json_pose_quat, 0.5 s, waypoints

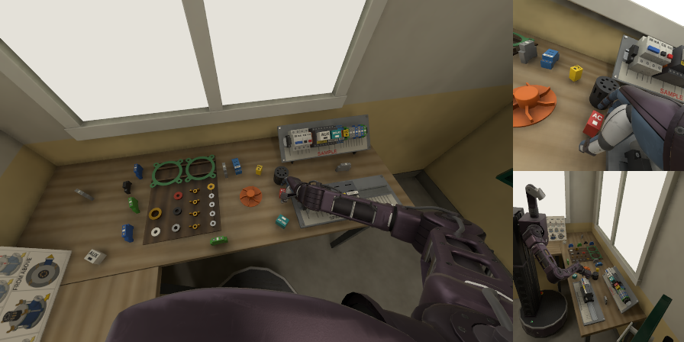R 459 -70 33, -1 34 -94, 100 1 0, 42, tips 13 2 105, 13 76 106, 5 37 62, -8 34 56, -18 33 50. Base. Camera 122 4 665, 56 5 -83, 8 -100 0
{"arm": {"position": [0.459, -0.070, 0.033], "rotation": [0.124, -0.692, -0.700, -0.122], "gripper": 0.042, "thumb": [0.013, 0.002, 0.105], "index": [0.013, 0.076, 0.106], "middle": [0.005, 0.037, 0.062], "ring": [-0.008, 0.034, 0.056], "little": [-0.018, 0.033, 0.050]}, "base": [0.000, 0.000, 0.000]}

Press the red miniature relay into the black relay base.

{"arm": {"gripper": 0.017, "thumb": [0.013, 0.020, 0.105], "index": [0.013, 0.057, 0.106], "middle": [0.005, 0.036, 0.062], "ring": [-0.008, 0.034, 0.055], "little": [-0.017, 0.033, 0.050]}}
